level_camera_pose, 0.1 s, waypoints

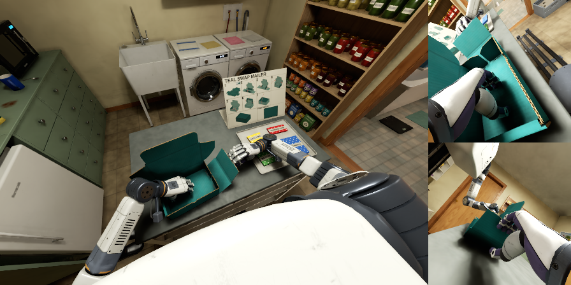R 102 606 336, -75 52 -40, -46 -85 -25, 50, tips 15 14 124, 21 79 125, 4 80 125, -13 80 122, -27 82 109. L -143 666 202, 0 100 1, -87 0 -49, 55, tips 15 -11 124, 21 -80 125, 4 -82 125, -12 -83 122, -28 -86 109. Base. Head -23 53. Camera 683, 0 80 61, 100 0 0
R525651334425552460454415475050t500500500i500500500m500500500r500500500l500500500 L464666300500600501413500451055t500500500i500500500m500500500r500500500l500500500 B500500500 E500500

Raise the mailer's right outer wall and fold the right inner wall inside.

R512651328425552459454415475051t500501500i499500500l499500500 L464669300500600502413501451054t500498500i500498500 E499500
